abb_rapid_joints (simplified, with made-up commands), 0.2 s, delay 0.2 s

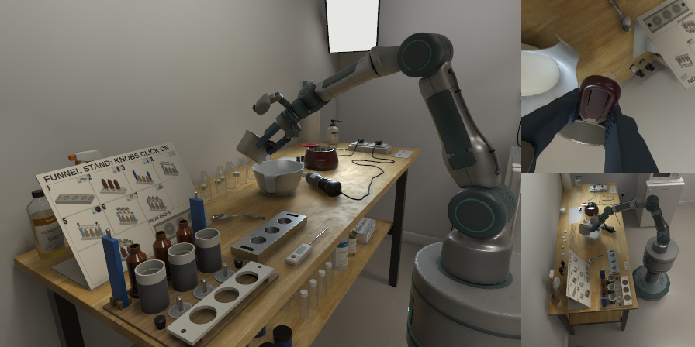R joints 16 20 94 49 32 -5, 724 -89 222, 72 22 -66, 42 62 66, 32. Torso joints 107. Base. Camera 85 952 484, 50 -81 -29, -86 -52 -4
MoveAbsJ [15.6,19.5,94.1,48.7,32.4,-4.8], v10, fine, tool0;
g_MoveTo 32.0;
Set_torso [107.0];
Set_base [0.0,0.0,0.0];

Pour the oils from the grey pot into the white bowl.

MoveAbsJ [21.8,19.4,101.7,83.2,38.6,-32.7], v800, fine, tool0;
g_MoveTo 0.0;
Set_base [-0.2,0.1,0.0];
